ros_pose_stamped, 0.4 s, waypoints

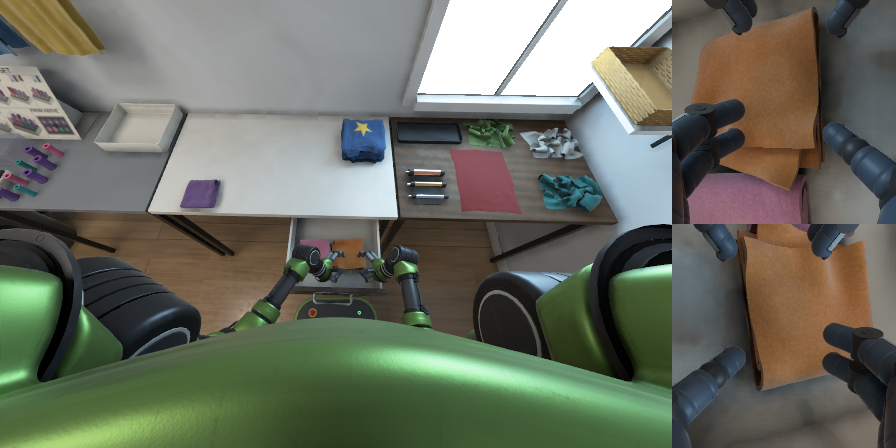R 324 -110 703, 40 52 -75, 89 -2 46, 55, tips 0 -37 146, 12 36 147, -12 35 147. L 324 -17 703, 38 -53 -76, -89 2 -46, 55, tips 0 37 145, 12 -35 146, -12 -35 147. Base. Head 0 66. Camera 91 0 1640, 41 0 -91, 0 -100 0
right_pose: {position: {x: 0.3237, y: -0.1098, z: 0.7030}, orientation: {x: -0.620, y: -0.701, z: -0.351, w: 0.026}}
right_gripper: {position: 0.0547}
right_thumb: {thumb_x: 0.0000, thumb_y: -0.0365, thumb_z: 0.1456}
right_index: {index_x: 0.0115, index_y: 0.0356, index_z: 0.1466}
right_middle: {middle_x: -0.0115, middle_y: 0.0350, middle_z: 0.1466}
left_pose: {position: {x: 0.3237, y: -0.0172, z: 0.7027}, orientation: {x: 0.610, y: -0.712, z: 0.347, w: 0.031}}
left_gripper: {position: 0.0552}
left_thumb: {thumb_x: 0.0000, thumb_y: 0.0368, thumb_z: 0.1453}
left_index: {index_x: 0.0115, index_y: -0.0355, index_z: 0.1465}
left_middle: {middle_x: -0.0115, middle_y: -0.0354, middle_z: 0.1465}
base: {forward: 0.0000, left: 0.0000, turn_left: 0.000}
head: {pan: -0.001, tilt: 1.149}

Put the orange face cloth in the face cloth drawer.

right_pose: {position: {x: 0.3437, y: -0.1200, z: 0.7636}, orientation: {x: -0.608, y: -0.703, z: -0.368, w: 0.005}}
right_gripper: {position: 0.0551}
right_thumb: {thumb_x: 0.0000, thumb_y: -0.0368, thumb_z: 0.1453}
right_index: {index_x: 0.0115, index_y: 0.0354, index_z: 0.1466}
right_middle: {middle_x: -0.0115, middle_y: 0.0349, middle_z: 0.1467}
left_pose: {position: {x: 0.3328, y: -0.0251, z: 0.7232}, orientation: {x: 0.610, y: -0.712, z: 0.347, w: 0.031}}
left_gripper: {position: 0.0554}
left_thumb: {thumb_x: 0.0000, thumb_y: 0.0373, thumb_z: 0.1457}
left_index: {index_x: 0.0115, index_y: -0.0353, index_z: 0.1465}
left_middle: {middle_x: -0.0115, middle_y: -0.0358, middle_z: 0.1464}
base: {forward: 0.0001, left: 0.0001, turn_left: 0.000}
